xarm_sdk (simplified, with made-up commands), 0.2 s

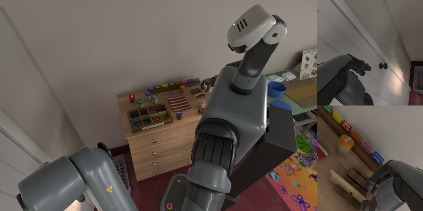R 211 -623 64, 5 -3 -100, 85 -53 6, 21, tips 16 28 123, 25 65 125, 6 65 125, -13 40 67. L 397 457 457, 0 0 -100, -100 0 0, 96, tips 17 13 122, 29 -106 123, 6 -107 125, -18 -107 121. Base. Camera 116 473 920, 30 -63 -72, -89 -45 2
right.set_servo_cartesian([210.6, -623.2, 63.8, 176.7, -0.2, 58.3])
right.set_gripper_position(185)
right.move_thumb(16.4, 27.9, 123.4)
right.move_index(25.2, 65.5, 124.6)
right.move_middle(5.6, 65.1, 124.7)
right.move_ring(-13.1, 39.8, 66.8)
left.set_servo_cartesian([397.3, 457.4, 457.0, 180.0, 0.0, -90.0])
left.set_gripper_position(850)
left.move_thumb(16.8, 12.6, 122.0)
left.move_index(29.1, -106.0, 123.5)
left.move_middle(5.6, -106.9, 124.6)
left.move_ring(-18.0, -107.0, 121.0)
base.move(0.0, 0.0, 0.0)

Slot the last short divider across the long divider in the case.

right.set_servo_cartesian([218.3, -621.5, 57.7, 176.7, -0.2, 58.3])
right.set_gripper_position(186)
right.move_thumb(16.5, 27.3, 123.4)
right.move_index(25.5, 65.4, 124.6)
right.move_middle(5.6, 64.3, 124.7)
right.move_ring(-13.0, 39.9, 66.8)
left.set_servo_cartesian([397.5, 457.5, 456.9, 180.0, 0.0, -90.0])
